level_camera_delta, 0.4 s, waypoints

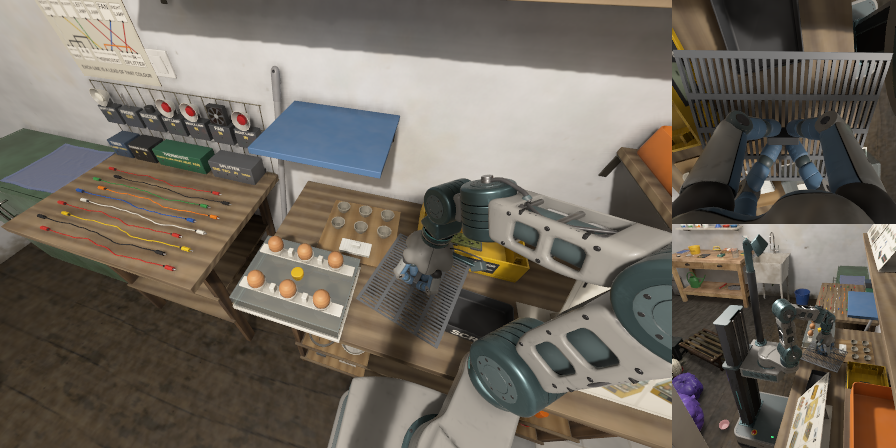R 204 575 336, 0 100 0, -98 0 -19, 18, tips 0 -19 155, 18 0 155, 0 18 155, -18 0 155. Base. Head 18 48. Camera 1548, 0 74 67, 100 0 0

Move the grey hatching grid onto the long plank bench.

R455536459500473501485t500510495i483500491m500484491r516500491 B500500500 E499500
